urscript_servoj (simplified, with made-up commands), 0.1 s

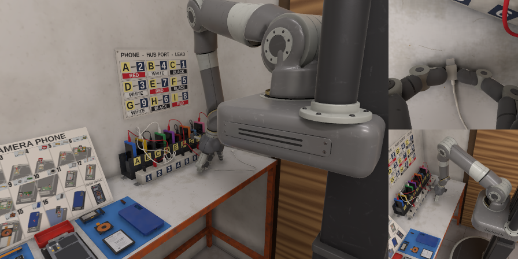R joints 15 65 -16 106 -72 -27 142, 548 -226 785, 27 4 -96, 25 -97 3, 12, tips 0 -21 158, 30 125 157, 0 15 161, -30 125 156. Torso joints 904. Base. Camera -153 535 1267, 68 -68 -27, -72 -70 -4
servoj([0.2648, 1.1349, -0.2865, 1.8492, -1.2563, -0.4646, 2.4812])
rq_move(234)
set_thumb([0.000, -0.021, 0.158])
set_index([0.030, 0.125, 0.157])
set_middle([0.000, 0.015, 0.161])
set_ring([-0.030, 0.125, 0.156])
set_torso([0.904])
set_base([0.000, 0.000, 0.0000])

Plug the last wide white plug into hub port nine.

servoj([0.2648, 1.1366, -0.2866, 1.8481, -1.2526, -0.4643, 2.4777])
rq_move(255)
set_thumb([0.000, -0.017, 0.156])
set_index([0.030, 0.122, 0.160])
set_middle([0.000, 0.007, 0.156])
set_ring([-0.030, 0.121, 0.159])
